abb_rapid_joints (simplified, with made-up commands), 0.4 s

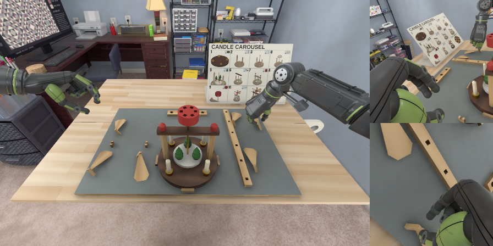R joints 88 42 -85 68 94 -78 -80, 599 -303 72, 31 -41 -86, -10 88 -46, 8, tips 15 30 125, 15 63 126, 6 44 74, -10 40 66, -21 39 60. L joints 86 76 -71 95 136 -58 -24, 474 268 240, -2 -56 -83, -71 59 -38, 23, tips 14 -27 124, 24 -66 125, 6 -66 125, -10 -40 66, -21 -39 60. Torso joints 424. Base. Head 0 42. Camera 107 1 500, 74 0 -67, 0 -100 0
T_ROB_R: MoveAbsJ [88.3,42.5,-85.0,67.7,93.7,-78.3,-79.9], v10, fine, tool0;
T_ROB_R: g_MoveTo 8.0;
T_ROB_R: Set_thumb [15.0,30.2,124.7];
T_ROB_R: Set_index [15.1,62.9,125.8];
T_ROB_R: Set_middle [6.0,43.5,74.4];
T_ROB_R: Set_ring [-9.8,40.2,66.1];
T_ROB_R: Set_little [-21.3,38.8,59.9];
T_ROB_L: MoveAbsJ [85.9,75.7,-71.0,95.3,136.5,-58.5,-23.9], v10, fine, tool0;
T_ROB_L: g_MoveTo 23.5;
T_ROB_L: Set_thumb [14.4,-27.4,124.3];
T_ROB_L: Set_index [23.8,-66.0,125.0];
T_ROB_L: Set_middle [6.1,-65.7,124.7];
T_ROB_L: Set_ring [-9.9,-40.2,66.0];
T_ROB_L: Set_little [-21.4,-38.7,59.5];
Set_torso [424.3];
Set_base [0.0,0.0,0.0];
Set_head [0.1,41.8];

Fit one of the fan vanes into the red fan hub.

T_ROB_R: MoveAbsJ [87.9,42.4,-85.1,67.5,93.2,-77.9,-80.8], v20, fine, tool0;
T_ROB_R: g_MoveTo 8.8;
T_ROB_R: Set_thumb [15.1,29.7,124.8];
T_ROB_R: Set_index [14.7,63.7,125.9];
T_ROB_R: Set_middle [5.9,43.5,74.5];
T_ROB_R: Set_ring [-9.9,40.4,66.5];
T_ROB_R: Set_little [-21.1,38.8,60.0];
T_ROB_L: Set_thumb [14.5,-27.6,124.3];
T_ROB_L: Set_index [23.9,-66.2,125.1];
T_ROB_L: Set_middle [6.0,-66.3,124.8];
T_ROB_L: Set_ring [-9.9,-40.4,65.5];
T_ROB_L: Set_little [-21.2,-39.1,59.3];
Set_base [0.0,-0.1,0.0];
